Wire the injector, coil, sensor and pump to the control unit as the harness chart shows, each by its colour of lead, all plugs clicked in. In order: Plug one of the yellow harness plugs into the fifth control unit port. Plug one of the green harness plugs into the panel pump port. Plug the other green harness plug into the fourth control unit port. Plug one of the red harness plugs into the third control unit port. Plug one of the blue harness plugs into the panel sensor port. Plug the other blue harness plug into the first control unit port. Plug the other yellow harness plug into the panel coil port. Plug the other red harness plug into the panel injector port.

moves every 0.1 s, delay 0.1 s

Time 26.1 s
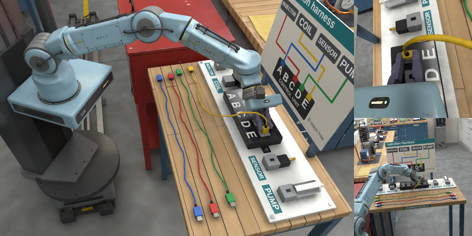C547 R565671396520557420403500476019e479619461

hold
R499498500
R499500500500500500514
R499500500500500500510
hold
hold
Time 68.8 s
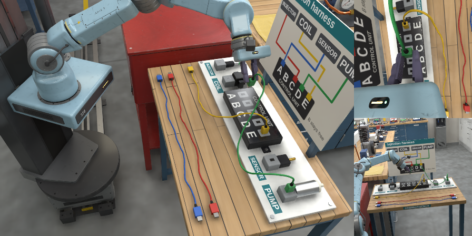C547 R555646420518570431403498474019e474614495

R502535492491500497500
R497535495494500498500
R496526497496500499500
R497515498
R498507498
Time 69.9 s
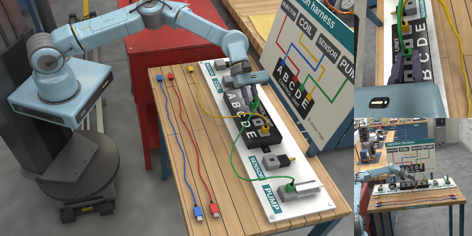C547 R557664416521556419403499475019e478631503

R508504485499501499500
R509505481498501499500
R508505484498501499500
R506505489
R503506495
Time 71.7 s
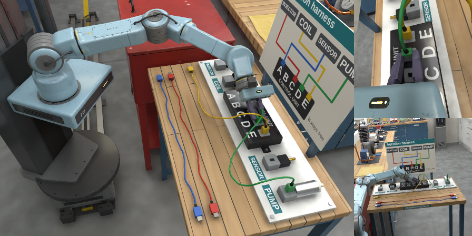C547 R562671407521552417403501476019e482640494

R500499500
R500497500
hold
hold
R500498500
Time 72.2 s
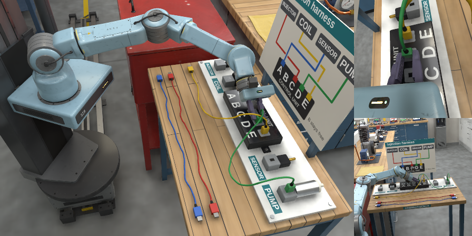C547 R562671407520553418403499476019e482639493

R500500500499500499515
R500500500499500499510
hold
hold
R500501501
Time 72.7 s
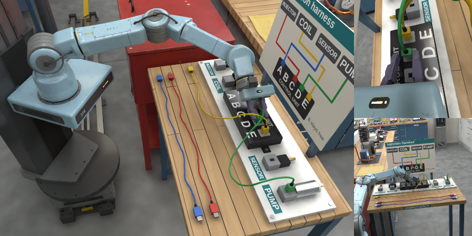C547 R562671407520553417403500476029e482640494

R499499503
R497496506
R495490514
R493484522
R491476527
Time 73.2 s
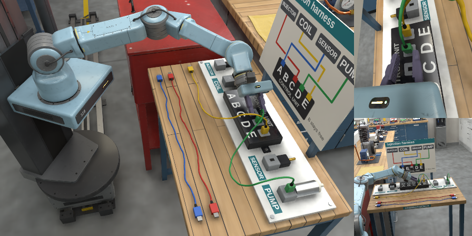C547 R560668412520553417403500476029e481638497

R490469524
R491462511501500499500
R493458497503500497500e492466497
R497463487508499491500e491461488
R503472483513497484500
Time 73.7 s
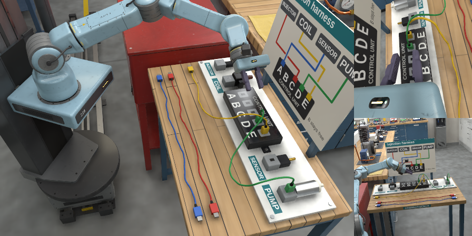C547 R556649418523554419403505476029e476625505

R508483482517496476500
R510492483519497470500
R509495481519499468500
R506495479518501468500
R502496482513503475500
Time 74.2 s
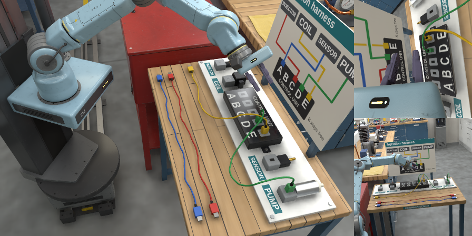C547 R560642408555558440421558482029e470604493

R500497487508503484500
R500499490506503488500
R499498488506503489500
R499499489506503489500
R499498488505503489500
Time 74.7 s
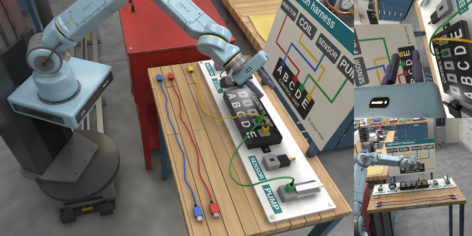C547 R560641401568548444441580497029e465593480

R497497486505504488500
R496496483506506487500e485485459
R495495482507507486500e489491468
R496497484507506486500e492495473
R493496479508508484500e492497473
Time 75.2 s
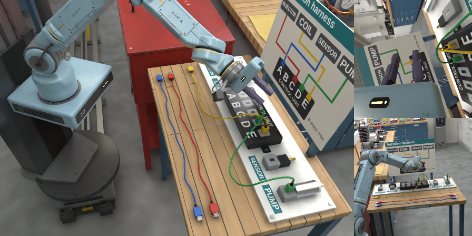C547 R558639393572538442462592512029e458584460

R488493467511513478500e491499470
R482492456514518473500e492501470
R477493452516521473500e495503475
R474495453517523474500e496504480
R471498454517524476500e498505484
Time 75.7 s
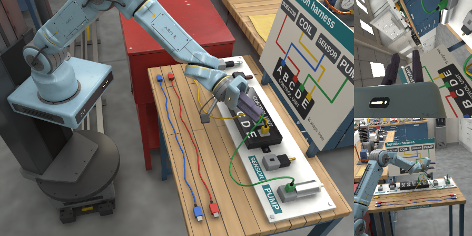C547 R549635372564523427513591539029e454584445

R471503457518525479500
R471510461520526480500
R472516467522525481500
R474521473524525483500
R477524480525525484500
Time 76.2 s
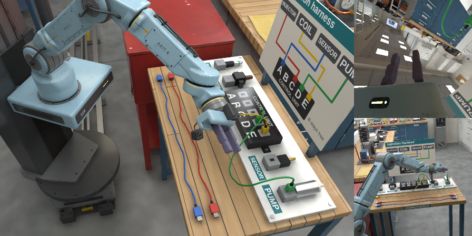C547 R533640351535534413566558548029e453587436

R483528488527524485500
R488528495529523486500
R493529503530521487500
R498529507528517488500
R500532506523513491500
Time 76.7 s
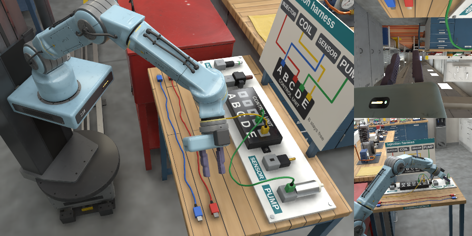C547 R527655348513571431594513531029e452594423

R499536501516509494500
R498539496509505497500e500519482
R497536492
R498527493
R498516496
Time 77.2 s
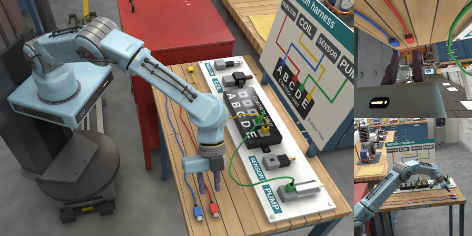C547 R526674346511583445598500521029e452604413

R498506498
hold
hold
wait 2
R503502497
R506505493500499499500
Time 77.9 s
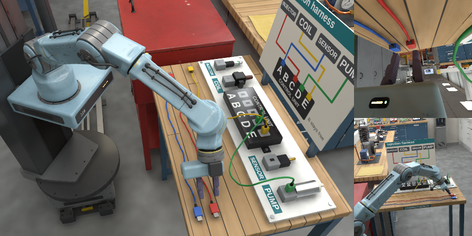C547 R525677346511583445598500521029e453606412

R507510491500498500500
R506512490500498500500
R504513493
R500511496
R499507499
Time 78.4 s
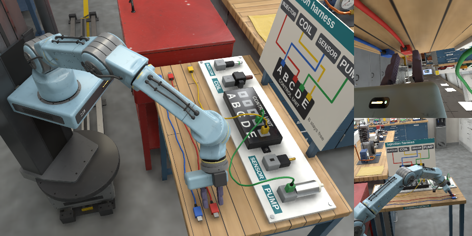C547 R528682341513583446597500523029e455614409

R498505500
hold
hold
hold
R500500500500500500471
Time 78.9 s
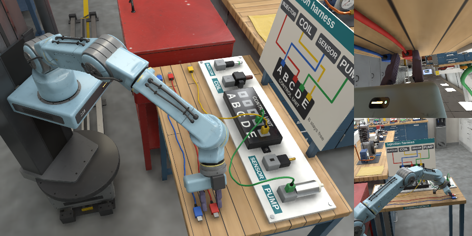C547 R528684341513583445597500523029e455614409

hold
hold
hold
hold
hold
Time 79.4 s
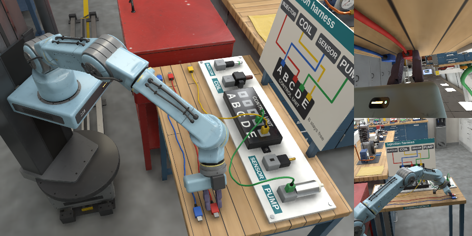C547 R528684341513583445597500523019e455614409

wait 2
R500495500
R500489500500498502500
R500478502499494506500
R500468503497489511500
R501459505496483517500
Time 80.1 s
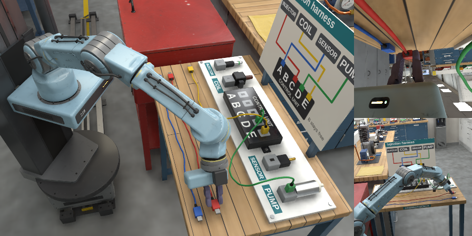C547 R528677341512583445595506530019e455612410

R501455507495478522500
R502459512495476524500
R505463517494474526500
R508473523494474526500
R510480530494474526500
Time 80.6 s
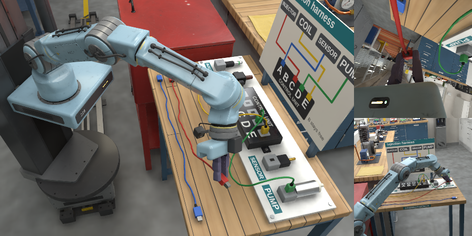C547 R529655348502580440562546563019e457606417

R512484535494474526500
R513485537494474526500e507490523
R513486537494473526500
R513487536494474526500
R513488538494475525500
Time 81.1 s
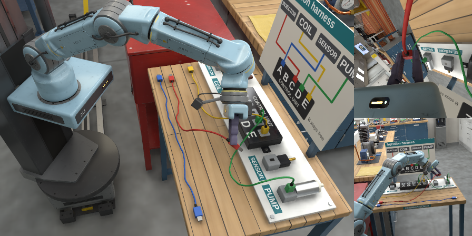C547 R536646367497572430495569572019e461600430

R514490540495475525500
R515492543494475525500
R518497547494475525500
R519500552495475525500
R520501556495475525500
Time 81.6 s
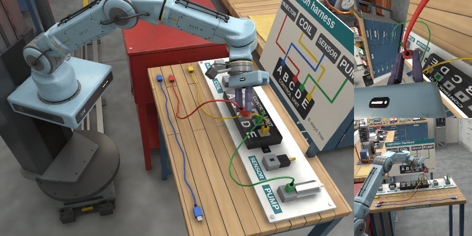C547 R544643391501563422434558546019e465596445

R520502556494475524500e508503528
R520503553495476523500e507505526
R518506548495477522500e507505524
R515511543495479521500
R508521529496483517500
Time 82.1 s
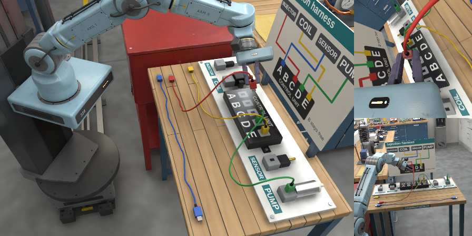C547 R555645420511557419403523503019e469598461

R503528516497486513500
R498533504498489510500
R496533499499492508500
R496525497499495505500
R497515498
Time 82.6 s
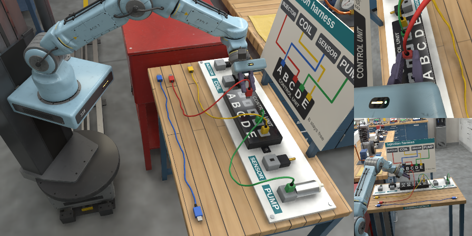C547 R555661426517556419402501480019e471600464

R499506499500499501500
hold
R500501500
hold
hold
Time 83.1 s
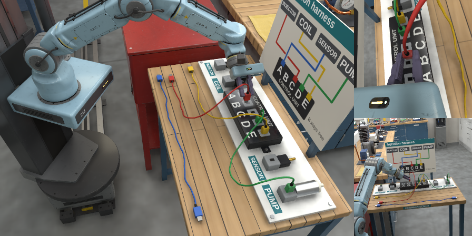C547 R554663426518556419402500479019e471601464

hold
R503501495
R507502490
R511505485501499501500
R512506483501498500500
R509507487
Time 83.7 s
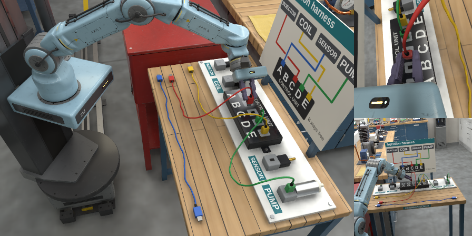C547 R557664422517557420402499478019e473604462

R505507494500499500500
R502508499
R500508500
R500510500
R500514500
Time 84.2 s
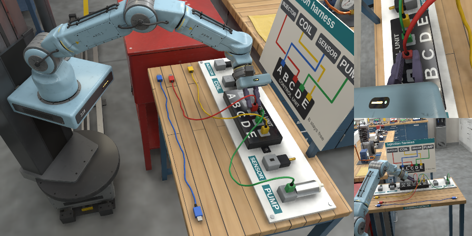C547 R560668418519557420403500477019e475608460

R500513500
R500513500
hold
hold
R499505500
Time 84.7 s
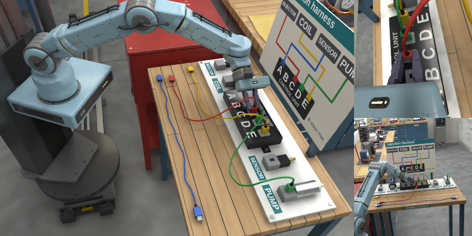C547 R560671418520556420403501477019e475609460

R499501500
R499498500
R499497500
R499496500e499499496
hold
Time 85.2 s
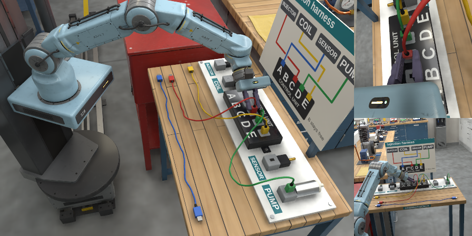C547 R560671418519557420403500477019e475609460

hold
hold
R499498500
R499500500500501500515
R499500500500500500510
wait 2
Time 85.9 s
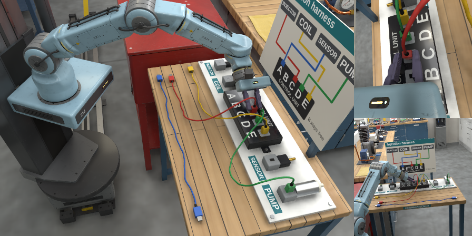C547 R560671418519558421403500477029e475609459

hold
R499499502
R497496505
R495490513
R493484521500501500500
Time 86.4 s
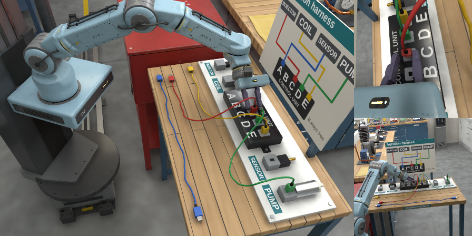C547 R559669420519558421403500477029e474608459

R492478526500503498500
R490473524501506495500
R489469512503512488500
R488468496504518482500
R487475481505523478500
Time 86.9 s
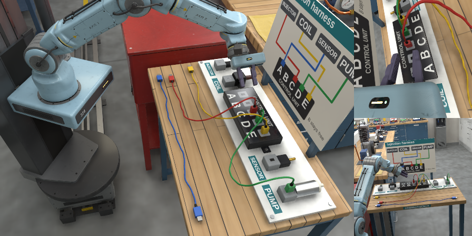C547 R554655429515557420401514491029e470599466

R485485472506525476500
R484495466506526475500
R483502463506526475500e495496476
R484505462506526475500e494497474
R483505461506527475500e493498475
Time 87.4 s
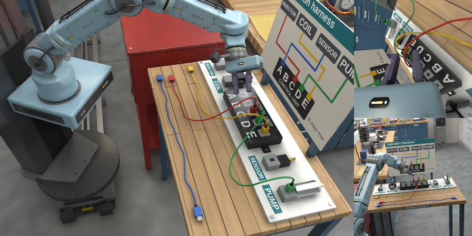C547 R545650412504562422425554539029e465594458

R483506462506527475500
R483506462506526474500
R483506463506526475500
R484506464506526475500
R484507462506526474500
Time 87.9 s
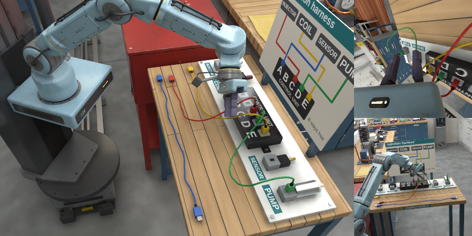C547 R536653392498571429486570570029e461592444

R483506461506527474500
R483506462506527474500
R484506463506526475500
R485505463506526475500e485501473
R485505463506526475500
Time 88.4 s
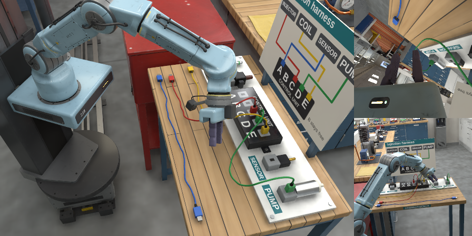C547 R527657371500579438553552567029e455592431

R484507463506525475500
R485511464505524476500
R487519467504522479500
R489526471504517483500
R491531477503513487500
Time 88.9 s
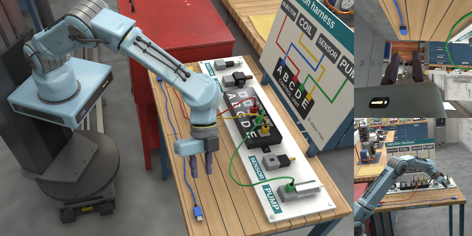C547 R519664352509582444592514536029e447594418

R492532481502510491500
R495525487501506494500
R497513492501503497500
R499505497
hold
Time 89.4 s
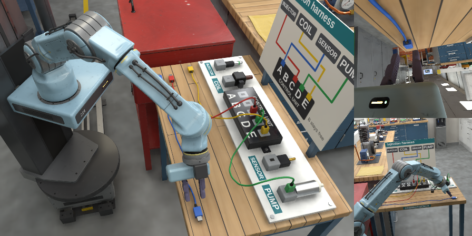C547 R516677344512583446597500523029e447600411

R499500500500500500500
hold
R500500500
hold
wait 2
R501502497
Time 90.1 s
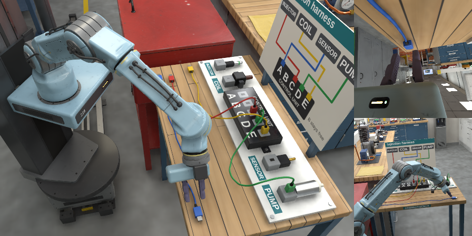C547 R516677344512583446597500523029e447600411

R502505493
R503510489
R504513488500499499500
R502514491e501513491
R499512495e500508494
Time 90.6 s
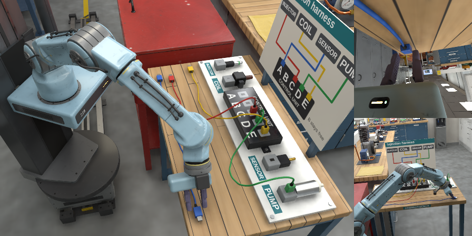C547 R518681339513583446597500523029e448605408

R498508498e500504497
Re500501499
R499501500
R499500500500500500471
hold
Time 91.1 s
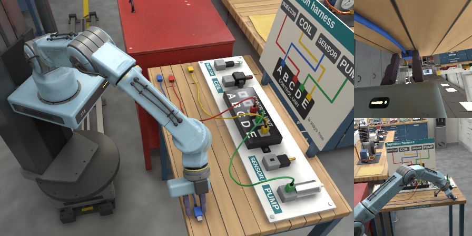C547 R517684338514583446597499524029e448607406

R500500500
hold
hold
hold
R500496500500500501500
R500490501499499502500
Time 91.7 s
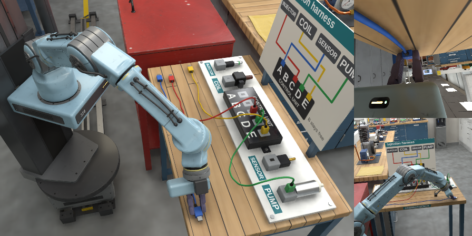C547 R517684338514583446597500524019e448607407

R500478503498494506500
R501468504498488511500
R501458506496483517500
R501455509495478522500
R503457516494475526500
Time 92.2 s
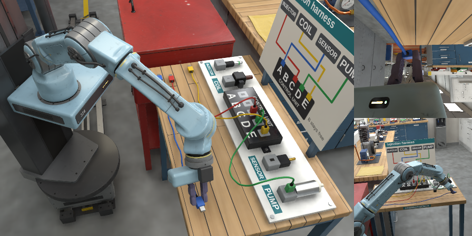C547 R517671340509583444591516539019e447602410

R505463523494474527500
R510471533494473527500e506485522
R511480539494474526500
R513485545494474526500
R514486547494474526500
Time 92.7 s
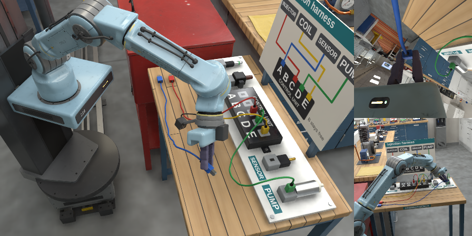C547 R521652354499578437543557570019e450593422

R514486548494474526500
R514486548494474526500
R514488548494474526500
R515489550494475526500
R516493552495477523500e507496527
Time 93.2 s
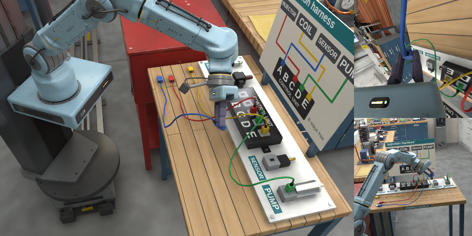C547 R528645381497568427474570566019e454587439

R516497552495479521500e507498525
R516500553495480520500
R517501556496480519500
R517502557496480520500
R518502557496481520500
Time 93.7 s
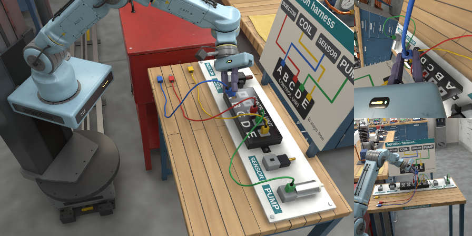C547 R537643410503561421425554538019e458585455

R518503558495481519500
R517502556495480519500
R515506551496481518500e509510524
R513511545496483517500e508511520
R507520529497486514500
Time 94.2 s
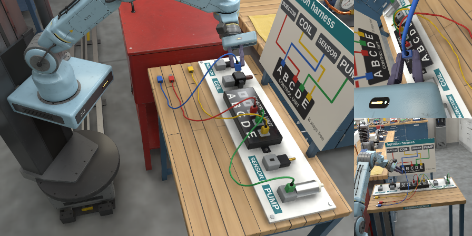C547 R546645441512556418403523502019e463590472

R501529515498488512500
R497534503498491509500
R495534498498493507500
R496525497499495505500
R498514498500497503500
